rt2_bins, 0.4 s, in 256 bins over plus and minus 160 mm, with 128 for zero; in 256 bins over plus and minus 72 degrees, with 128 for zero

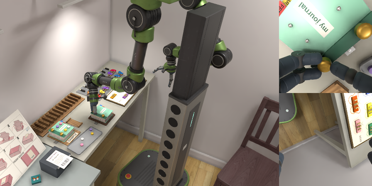R 190 -221 189, 41 0 -91, 91 0 41, 126, tips 0 -75 146, 12 74 147, -12 74 147. L 376 261 56, 1 -1 -100, -80 60 -1, 10, tips 0 15 129, 12 -13 131, -12 -12 130. Base. Camera -586 1140 1179, 47 -66 -59, -78 -62 8

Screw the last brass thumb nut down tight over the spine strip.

0 128 128 128 128 128 128 0 128 128 128 128 128 128 128 128 128 129 128 128 128 128 45 255 128 128 128 128 128 128 128 128 128 128 128 128
